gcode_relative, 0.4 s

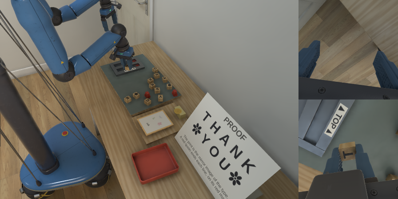R 464 -209 94, 16 0 -99, 44 -90 7, 27. L 612 143 160, 9 -4 -100, -93 -35 -7, 94. Camera -132 -1029 817, 49 52 -70, 73 -68 0

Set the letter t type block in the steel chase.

T1 G91 G1 X0.0 Y27.2 Z2.4 A-4.5 B0.8 C40.9 S0.4
